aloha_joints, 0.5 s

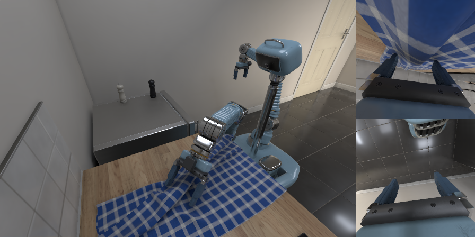R joints -12 12 16 64 -23 113 21, 424 -203 931, 0 0 -100, 0 100 0, 94. L joints 25 -23 -88 59 -7 57 -8, -299 692 931, -28 66 -70, -91 -41 -2, 90. Torso joints 239. Camera -575 806 1405, 77 -33 -55, -41 -91 -4
[0.432, -0.394, -1.527, 1.032, -0.126, 0.998, -0.138, 0.96, -0.204, 0.203, 0.287, 1.110, -0.397, 1.980, 0.359, 1.00, 0.239]

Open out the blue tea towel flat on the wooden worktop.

[0.338, -0.416, -1.580, 0.955, -0.150, 1.018, -0.134, 0.96, -0.204, 0.203, 0.287, 1.109, -0.398, 1.980, 0.359, 1.00, 0.239]
